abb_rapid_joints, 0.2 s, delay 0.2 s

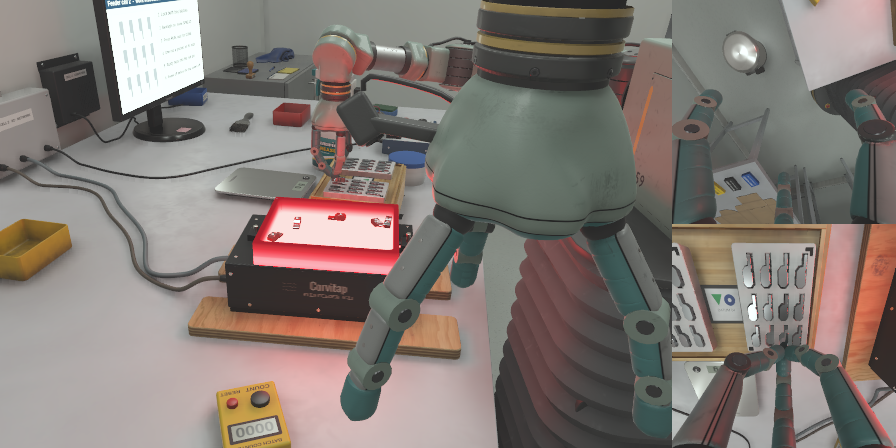R joints 80 57 -72 85 -138 122 114, 525 -403 129, 0 1 -100, 62 78 1, 0, tips 0 -8 147, 6 5 147, -6 3 146. L joints 135 65 -110 105 -117 134 -100, 399 389 327, 0 0 -100, 0 -100 0, 142, tips 0 82 147, 71 -41 147, -71 -41 147. Torso joints 313. Base. Camera 477 626 517, 4 -89 -45, -100 -5 2
T_ROB_R: MoveAbsJ [80.0,56.6,-72.0,85.4,-138.0,122.2,113.9], vmax, fine, tool0;
T_ROB_R: g_MoveTo 0.0;
T_ROB_R: Set_thumb [0.0,-7.8,146.6];
T_ROB_R: Set_index [6.2,5.3,147.4];
T_ROB_R: Set_middle [-6.1,3.0,146.4];
T_ROB_L: MoveAbsJ [135.1,65.3,-109.9,104.9,-116.7,134.3,-100.2], vmax, fine, tool0;
T_ROB_L: g_MoveTo 142.1;
T_ROB_L: Set_thumb [0.0,82.0,146.6];
T_ROB_L: Set_index [71.1,-41.1,146.5];
T_ROB_L: Set_middle [-71.1,-41.0,146.5];
Set_torso [313.1];
Set_base [0.0,0.0,0.0];

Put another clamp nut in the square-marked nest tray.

T_ROB_R: MoveAbsJ [79.7,56.6,-72.1,85.2,-138.1,121.9,113.8], vmax, fine, tool0;
T_ROB_R: Set_thumb [0.0,3.5,140.3];
T_ROB_R: Set_index [-8.6,-4.8,137.5];
T_ROB_R: Set_middle [7.7,-4.8,137.5];
Set_base [0.1,0.0,0.0];
